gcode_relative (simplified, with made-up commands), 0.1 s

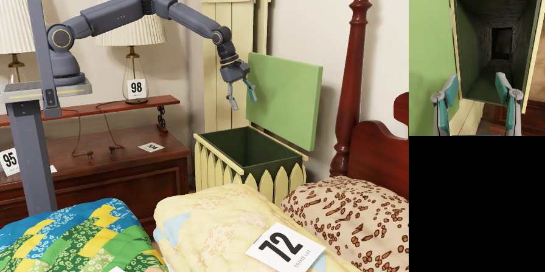R 648 -217 907, 29 -15 -95, -96 -2 -29, 61. Camera 55 -1269 1218, 37 87 -33, 92 -40 -2

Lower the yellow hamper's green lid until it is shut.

G91 G1 X1.0 Y1.2 Z23.8 A0.5 B-1.0 C0.2 S61.1
